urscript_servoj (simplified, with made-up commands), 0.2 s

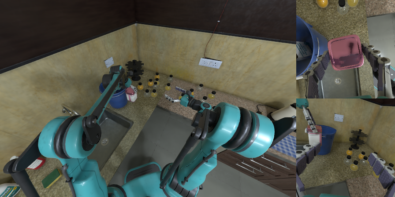R joints 47 14 146 83 73 93, 516 -339 399, 89 43 -12, 44 -90 -1, 116. L joints -17 29 104 10 70 155, 669 -57 351, 29 -25 -92, -65 -76 0, 81. Torso joints 262. Camera 50 -25 917, 64 -19 -74, -28 -96 0
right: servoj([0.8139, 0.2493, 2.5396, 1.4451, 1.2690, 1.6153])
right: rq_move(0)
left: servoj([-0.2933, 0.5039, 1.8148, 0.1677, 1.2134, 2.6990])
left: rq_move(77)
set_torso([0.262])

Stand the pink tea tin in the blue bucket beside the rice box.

left: servoj([-0.2353, 0.5606, 1.6713, 0.1473, 1.1885, 2.7550])
left: rq_move(88)
